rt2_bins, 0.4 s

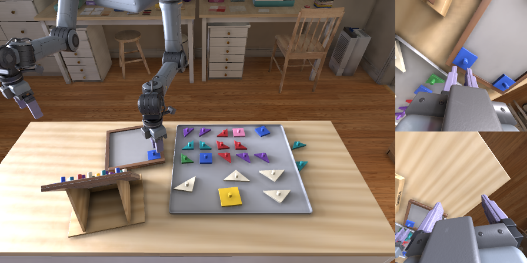R 581 -50 209, 0 0 -100, -16 -99 0, 94. L 421 384 62, 0 0 -100, -47 -88 0, 22. Camera 952 838 788, -64 -34 -69, -45 89 -1

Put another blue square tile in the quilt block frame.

0 128 128 128 128 128 128 0 83 173 132 128 128 128 183
